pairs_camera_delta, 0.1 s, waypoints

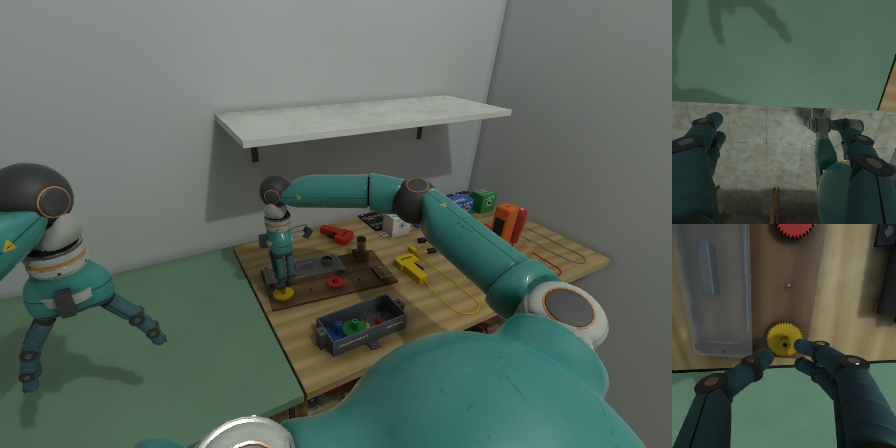R -137 135 896, -2 88 47, 46 43 -78, 22, tips 0 -20 145, 12 19 147, -12 19 147. L -325 178 491, -2 88 48, 89 -21 41, 126, tips 0 75 145, 12 -74 147, -12 -74 147. Base. Camera 617, 2 -88 -48

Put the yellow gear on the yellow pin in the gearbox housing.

R: position x=+0 y=+0 z=+0 rotation rx=+0.1 ry=+0.0 rz=+0.1 grip=-1 thumb thumb_x=+0 thumb_y=+1 thumb_z=+0 index index_x=+0 index_y=+0 index_z=+0 middle middle_x=+0 middle_y=+0 middle_z=+0 | L: position x=+0 y=+0 z=+0 | base forward=+0 left=+0 turn_left=+0.0
